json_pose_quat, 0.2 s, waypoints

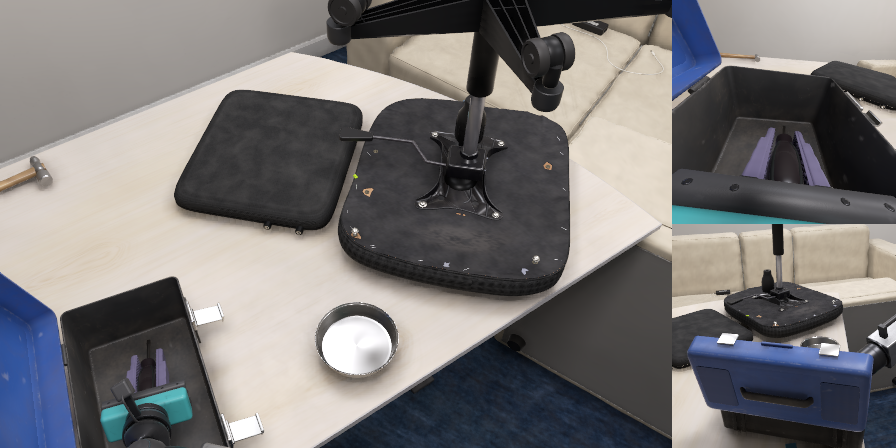R 908 411 53, 86 -24 -45, -28 -96 0, 32. Camera 239 413 1070, 56 -33 -76, -54 -84 -3
{"arm": {"position": [0.908, 0.411, 0.053], "rotation": [0.071, 0.843, -0.119, 0.520], "gripper": 0.032}}

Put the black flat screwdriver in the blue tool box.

{"arm": {"position": [0.910, 0.410, 0.040], "rotation": [0.070, 0.841, -0.120, 0.522], "gripper": 0.000}}
